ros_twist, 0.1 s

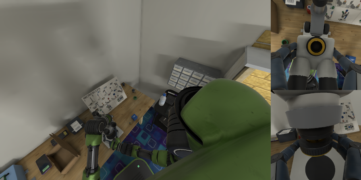R 465 -35 868, 100 0 -1, 0 -100 0, 71, tips 0 -44 145, 12 44 146, -12 43 146. L 469 -40 1012, 35 9 -93, 26 -97 0, 86, tips 0 50 145, 12 -53 147, -12 -53 147. Base. Camera 97 -48 1707, 55 -40 -73, -59 -81 0

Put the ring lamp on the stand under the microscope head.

right_twist: {linear: {x: -0.002, y: -0.005, z: 0.011}, angular: {x: 0.05, y: -0.02, z: 0.01}}
right_gripper: {position: 0.055}
right_thumb: {thumb_x: 0.000, thumb_y: 0.000, thumb_z: 0.000}
right_index: {index_x: 0.000, index_y: 0.000, index_z: 0.000}
right_middle: {middle_x: 0.000, middle_y: 0.000, middle_z: 0.000}
left_twist: {linear: {x: 0.000, y: 0.000, z: 0.000}, angular: {x: 0.00, y: 0.00, z: 0.00}}
left_gripper: {position: 0.071}
left_thumb: {thumb_x: 0.000, thumb_y: 0.000, thumb_z: 0.000}
left_index: {index_x: 0.000, index_y: 0.000, index_z: 0.000}
left_middle: {middle_x: 0.000, middle_y: 0.000, middle_z: 0.000}
cmd_vel: {linear: {x: 0.000, y: 0.000}, angular: {z: 0.00}}
